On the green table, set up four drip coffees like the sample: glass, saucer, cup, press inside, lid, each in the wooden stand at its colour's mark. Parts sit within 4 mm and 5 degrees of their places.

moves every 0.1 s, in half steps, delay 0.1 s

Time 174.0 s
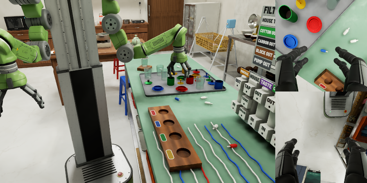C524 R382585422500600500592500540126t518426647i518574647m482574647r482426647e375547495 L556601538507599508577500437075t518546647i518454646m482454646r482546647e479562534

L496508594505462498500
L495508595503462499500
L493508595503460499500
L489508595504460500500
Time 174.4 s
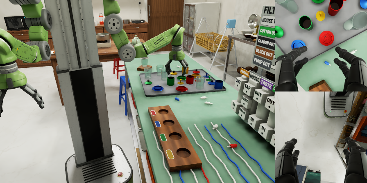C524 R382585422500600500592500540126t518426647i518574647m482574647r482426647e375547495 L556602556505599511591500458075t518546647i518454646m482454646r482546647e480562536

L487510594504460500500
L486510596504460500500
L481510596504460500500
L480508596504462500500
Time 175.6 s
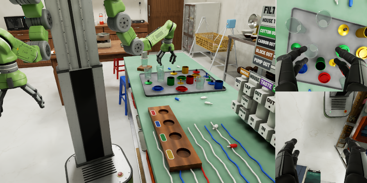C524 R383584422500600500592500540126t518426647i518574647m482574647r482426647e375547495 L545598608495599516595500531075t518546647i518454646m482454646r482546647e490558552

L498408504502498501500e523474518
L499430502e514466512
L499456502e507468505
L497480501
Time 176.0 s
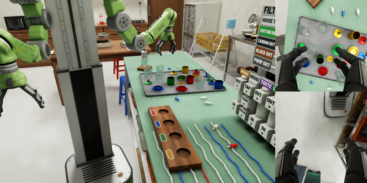C524 R383585422500600500592500540126t518426647i518574647m482574647r482426647e375546495 L545582609494598517595500532075t518546647i518454646m482454646r482546647e493553555

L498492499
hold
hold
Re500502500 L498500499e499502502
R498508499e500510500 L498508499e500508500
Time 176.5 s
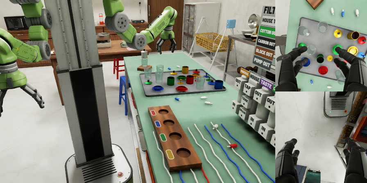C524 R382585422500600500592500540126t518426647i518574647m482574647r482426647e375547495 L545580609494598517595500532075t518546647i518454646m482454646r482546647e494551556

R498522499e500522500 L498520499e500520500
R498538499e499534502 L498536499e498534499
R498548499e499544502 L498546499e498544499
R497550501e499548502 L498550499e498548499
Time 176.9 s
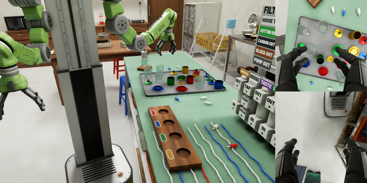C524 R383589422500600500592500540126t518426647i518574647m482574647r482426647e375551495 L545585609494598517595500532075t518546647i518454646m482454646r482546647e494555556

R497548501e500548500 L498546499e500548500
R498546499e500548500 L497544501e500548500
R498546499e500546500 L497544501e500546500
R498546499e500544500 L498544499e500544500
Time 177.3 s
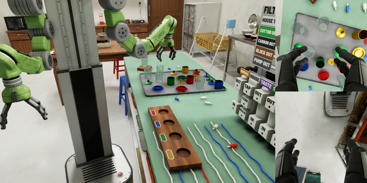C524 R382599422500600500592500540126t518426647i518574647m482574647r482426647e375561495 L545595609494598517595500532075t518546647i518454646m482454646r482546647e493565556

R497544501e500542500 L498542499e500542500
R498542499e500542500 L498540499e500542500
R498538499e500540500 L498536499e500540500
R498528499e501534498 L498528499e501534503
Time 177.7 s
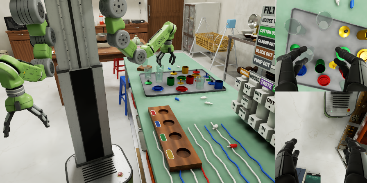C524 R382609422500600500592500540126t518426647i518574647m482574647r482426647e375570495 L545604609494598517595500532075t518546647i518454646m482454646r482546647e493574556

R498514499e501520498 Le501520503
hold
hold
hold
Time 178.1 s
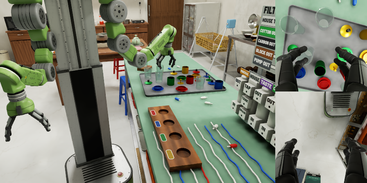C524 R382612422500600500592500540126t518426647i518574647m482574647r482426647e375574494 L545608609494598517595500532075t518546647i518454646m482454646r482546647e494579556

hold
L493494495
L487488490
L471486477498498499500
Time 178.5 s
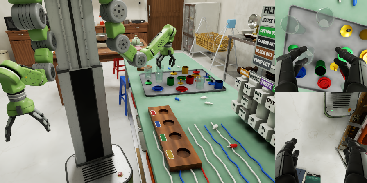C524 R382612422500600500592500540126t518426647i518574647m482574647r482426647e375574494 L544607609494598517595500532075t518546647i518454646m482454646r482546647e493578555

L458488465
L452498460
L454510464500498500500
L467514475
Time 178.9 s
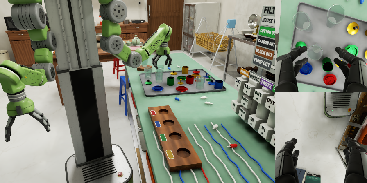C524 R382612422500600500592500540126t518426647i518574647m482574647r482426647e375574494 L536606602495599516594500533075t518546647i518454646m482454646r482546647e486577550

L480510485
L492506494
hold
R499500502
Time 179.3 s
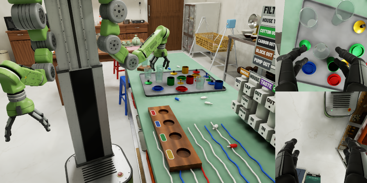C524 R382612422500600500592500540126t518426647i518574647m482574647r482426647e375574494 L532608599494599516594500534075t518546647i518454646m482454646r482546647e481579546

hold
hold
hold
hold
L498514499t500495500i500506500m500506500r500494500
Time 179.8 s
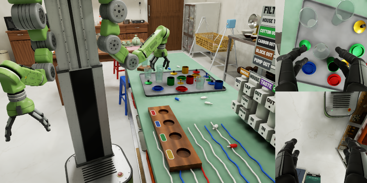C524 R382612422500600500592500540126t518426647i518574647m482574647r482426647e375574495 L532608599494599516594500534075t518546647i518454646m482454646r482546647e481578546

L498530499t500489500i500512500m500512500r500489500
L499546497t500488500i500512500m500512500r500488500
L501552498t500488500i500512500m500512500r500488500
L501550498t500499500i500502500m500502500r500498500
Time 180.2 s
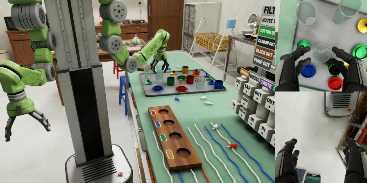C524 R382612422500600500592500540126t518426647i518574647m482574647r482426647e375574495 L532615599494599516594500534054t518535647i518465646m482465646r482536647e480582545

L500538500t500495499i500507499m500507499r500493499
L498520499t500491497i500514497m500513497r500487497
Lt500484496i500522495m500522495r500478495
Li500520495m500517496r500483496
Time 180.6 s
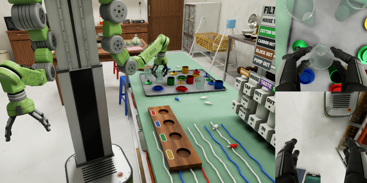C524 R382612422500600500592500540126t518426647i518574647m482574647r482426647e375574495 L533621599494599516594500534045t518531646i518469646m482472646r482528646e479586544

Lm500515496r500485496
Lm500514496
hold
Le492480492
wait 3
Le492480492
Le492480492
Le492480492
Le492480492
L497498501
Le492480492
L498498499
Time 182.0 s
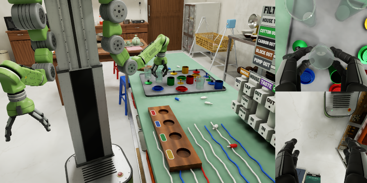C524 R382612422500600500592500540126t518426647i518574647m482574647r482426647e375574495 L532621599494599516594500534043t519530646i518470646m482474645r482527646e479586544

hold
L498492499
L498478499
L502456496
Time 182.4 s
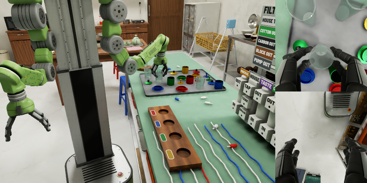C524 R382612422500600500592500540126t518426647i518574647m482574647r482426647e375574495 L532621599494599516594500534043t519530646i518470646m482474645r482527646e479585544

L508430490500504500500
L518418473500510500500
L530420454500518500500
L541440433500524500500
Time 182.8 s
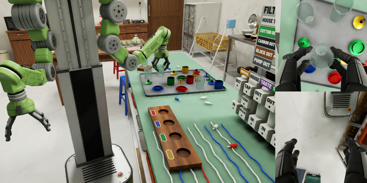C524 R382612422500600500592500540126t518426647i518574647m482574647r482426647e375574495 L535607595495598517596500529043t519530646i518470646m482474645r482527646e481579545

L548466416498530499500
L550486406498532499500
L550496402498534499500
L546500400498534499500
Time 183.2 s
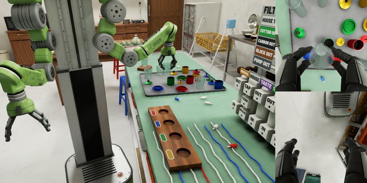C524 R382612422500600500592500540126t518426647i518574647m482574647r482426647e375574495 L545600577499598517600500508043t519530646i518470646m482474645r482527646e481571541

L542504399498534499500
L539504395498534499500
L534504393498536499500
L529504393498536499500
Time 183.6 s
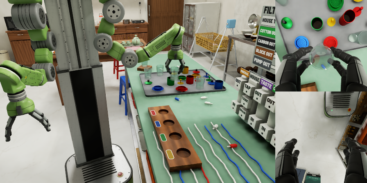C524 R382612422500600500592500540126t518426647i518574647m482574647r482426647e375574495 L554601555503598517599500483043t519530646i518470646m482474645r482527646e483571537

L525504393498534499500
L521504392498532499500
L519502391498532499500
L516502390498532499500
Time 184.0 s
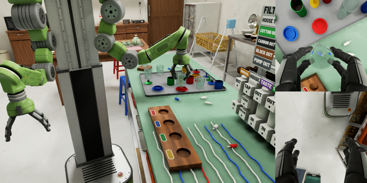C524 R382612422500600500592500540126t518426647i518574647m482574647r482426647e375574495 L560602533507598516592500460043t519530646i518470646m482474645r482527646e485572532

L509504389497532501500
L505502389496532498500
L503502389496532498500
L499502389498530499500
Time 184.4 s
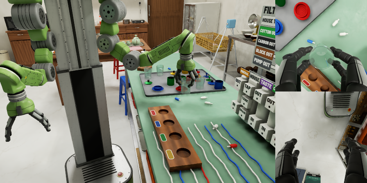C524 R382612422500600500592500540126t518426647i518574647m482574647r482426647e375574495 L562603512509599514582501442043t519530646i518470646m482474645r482527646e489572526

L494502389498528499500
L490502390498528499500
L487502391497528501500
L483502391497528501500
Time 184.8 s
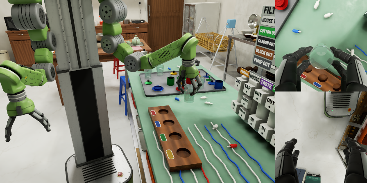C524 R382612422500600500592500540126t518426647i518574647m482574647r482426647e375574495 L561604486512599512566501425043t519530646i518470646m482474645r482527646e492571518

L480502392496528498500
L476502392496526498500
L471500393498524499500
L467500393498524499500
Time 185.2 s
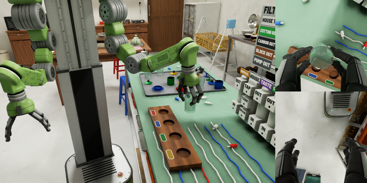C524 R382612422500600500592500540126t518426647i518574647m482574647r482426647e375574495 L556605463514599508550500414043t519530646i518470646m482474645r482527646e494571509

L464502394498524499500
L461502397497524501500
L456500397497522501500
L453500400496522498500
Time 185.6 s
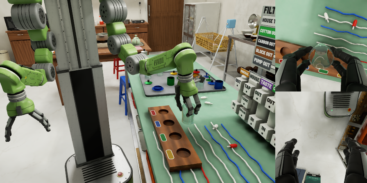C524 R382612422500600500592500540126t518426647i518574647m482574647r482426647e375574495 L550606444515599507537501407043t519530646i518470646m482474645r482527646e495568497

L448502400496522498500
L445502403497522501500
L442500404497520501500
L442500411498520499500
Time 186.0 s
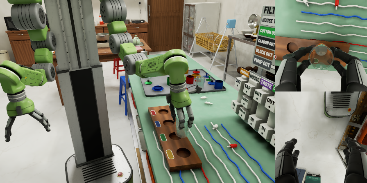C524 R382612422500600500592500540126t518426647i518574647m482574647r482426647e375574495 L539607423515599504521501402043t519530646i518470646m482474645r482527646e493564486

L444504422498518499500
L456504440497514501500
L469504461496508500500
L484502480
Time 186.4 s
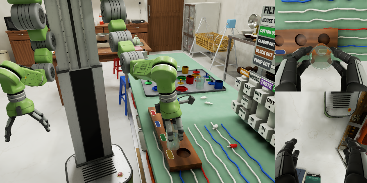C524 R382613422500600500592500540126t518426647i518574647m482574647r482426647e375574495 L527608405515599502508501400043t519530646i518470646m482474645r482527646e490559476

L493500495498502499500
hold
hold
hold
hold
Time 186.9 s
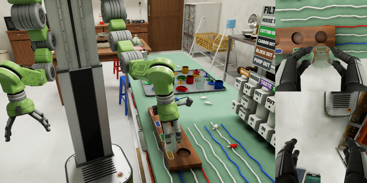C524 R382612422500600500592500540126t518426647i518574647m482574647r482426647e375574495 L526609403516599501507500400043t519530646i518470646m482474645r482527646e489558474

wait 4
L500498504
hold
hold
L501496503
hold
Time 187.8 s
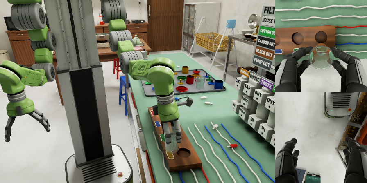C524 R382612422500600500592500540126t518426647i518574647m482574647r482426647e375574495 L526609404516599501507500400043t519530646i518470646m482474645r482527646e489559474

L507498503
L541506506
L572514509
L562518508
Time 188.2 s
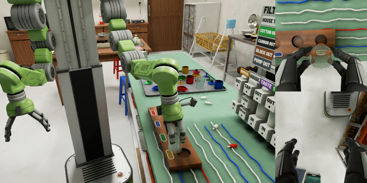C524 R382612422500600500592500540126t518426647i518574647m482574647r482426647e375574495 L531610404516599501507500400043t519530646i518470646m482474645r482527646e490558474

L530518506
L507512503
hold
hold
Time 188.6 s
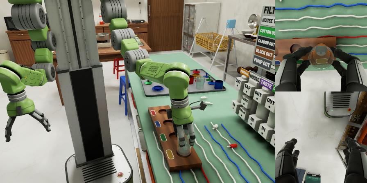C524 R383612422500600500592500540126t518426647i518574647m482574647r482426647e375574495 L538613404515599501507500400043t519530646i518470646m482474645r482527646e495556474

hold
hold
hold
hold
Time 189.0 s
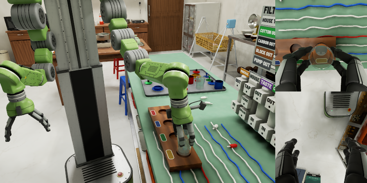C524 R382612422500600500592500540126t518426647i518574647m482574647r482426647e375574495 L538613404516599501507500400043t519530646i518470646m482474645r482527646e495556474

hold
hold
L498502504i501519495m501514496r501485496
L500506504
L500510504
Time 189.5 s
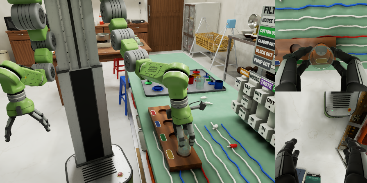C524 R382612422500600500592500540126t518426647i518574647m482574647r482426647e375574495 L537614405516599501507500400043t519530646i518470646m482474645r482527646e495557474

L501508503i501519495m501514496r501485496
L499510502i501519495m501514496r501485496
L497510501i501519495m501514496r501485496
L497510503i501519495m501514496r501485496
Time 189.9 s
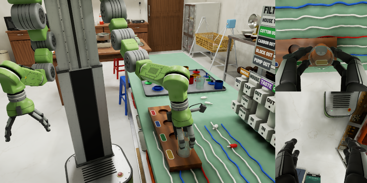C524 R382612422500600500592500540126t518426647i518574647m482574647r482426647e375574495 L538616405516599501507500400043t519530646i518470646m482474645r482527646e495557474

L498508504i501519495m501514496r501485496
L498508504i501519495m501514496r501485496
L499506502i501520495m501514496r501485496
Li501520495m501514496r501485496
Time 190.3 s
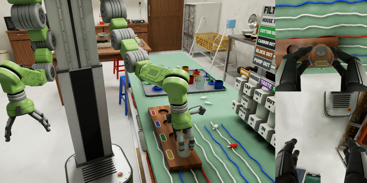C524 R382612422500600500592500540126t518426647i518574647m482574647r482426647e375574495 L538618405516599501507500400043t519530646i518470646m482474645r482527646e495558474

Li501519495m501514496r501485496
Li501519495m501514496r501485496
Lt499487497i501519495m501513496r501486496
Lt500494499i501509498m501506498r501493498
Lt500501500i500500501m500500501r500500501
L499496502i500499500m500499500r500501500
Lt500501500i500499500m500499500r500502500
L501488503t500502500i500498500m500498500
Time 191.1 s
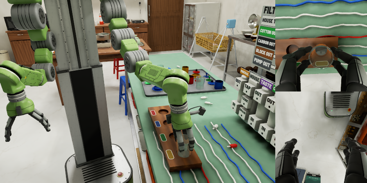C524 R382612422500600500592500540126t518426647i518574647m482574647r482426647e375574495 L538619405516599501507500400047t519532646i518469647m482473646r482528646e495558474

L499478502t500503500i500497500m500497500r500503500
L500456504t500509500i500491500m500487500r500512500
L501434507t500513500i500487500m500481500r500517500
L507428520499496502500t500510500m500484500r500514500
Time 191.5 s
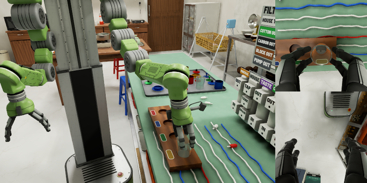C524 R382612422500600500592500540126t518426647i518574647m482574647r482426647e375574495 L538613405516599501507500400059t519538646i518463646m482465646r482535646e495557474

L512444540501494503500m500492500
L521468563501490503500
L533486587501484503500
L537498604501480503500
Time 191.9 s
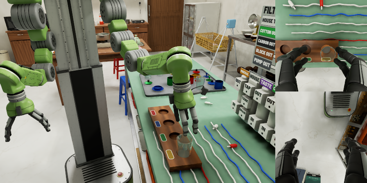C524 R382613422500600500592500540126t518426647i518574647m482574647r482426647e375574495 L541603414515599501512499401075t519546646i518455646m482454646r482546646e496558478

L539500609501480503500
L539502609502478505500
L540504608502478505500
L540506608501476503500
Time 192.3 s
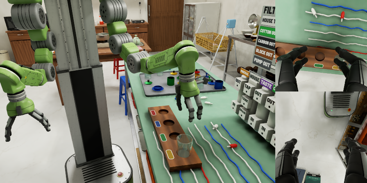C524 R382612422500600500592500540126t518426647i518574647m482574647r482426647e375574495 L549603436512599502527499404075t519546646i518454646m482454646r482546646e497564491

L541504610501476503500
L541504610501474503500
L539504609501474503500
L539504609500474504500
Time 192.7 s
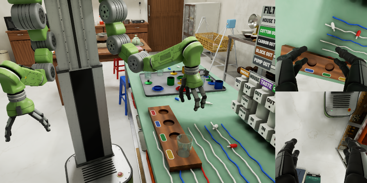C524 R382612422500600500592500540126t518426647i518574647m482574647r482426647e375574495 L557603455510599503541499409075t519546646i518454646m482454646r482546646e498568503

Re501502498 L539504609500472504500e505492545
L540504608501472503500
L538502607501472503500
L538502607499472502500
